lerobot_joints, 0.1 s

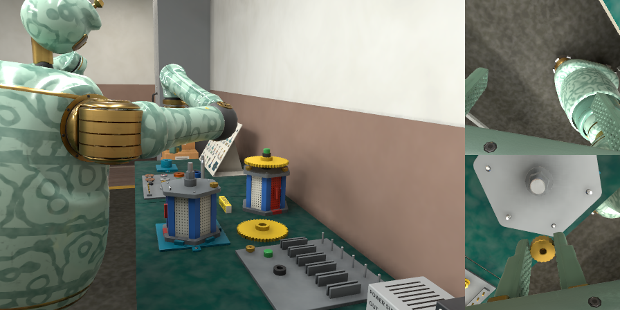R joints 97 1 -68 79 137 -143 -157, 497 35 275, 1 0 -100, -95 -31 -1, 25. L joints 149 80 -117 118 156 -134 87, 382 398 323, 0 1 -100, 0 -100 -1, 110. Torso joints 268. Base. Camera -286 -791 487, 78 60 -20, 61 -79 1
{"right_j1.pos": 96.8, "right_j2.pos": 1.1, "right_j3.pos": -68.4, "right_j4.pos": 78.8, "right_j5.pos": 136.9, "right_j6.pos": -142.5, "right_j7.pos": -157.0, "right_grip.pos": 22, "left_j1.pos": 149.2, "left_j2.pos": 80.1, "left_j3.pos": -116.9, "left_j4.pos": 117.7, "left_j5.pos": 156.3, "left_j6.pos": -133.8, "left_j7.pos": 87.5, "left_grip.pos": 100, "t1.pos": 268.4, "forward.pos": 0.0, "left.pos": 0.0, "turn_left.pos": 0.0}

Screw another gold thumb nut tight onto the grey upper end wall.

{"right_j1.pos": 96.9, "right_j2.pos": 1.3, "right_j3.pos": -68.4, "right_j4.pos": 79.1, "right_j5.pos": 137.0, "right_j6.pos": -142.5, "right_j7.pos": -156.9, "right_grip.pos": 0, "left_j1.pos": 149.4, "left_j2.pos": 80.1, "left_j3.pos": -116.9, "left_j4.pos": 117.9, "left_j5.pos": 156.4, "left_j6.pos": -133.9, "left_j7.pos": 87.7, "left_grip.pos": 100, "t1.pos": 268.4, "forward.pos": 20.6, "left.pos": -11.4, "turn_left.pos": 1.6}
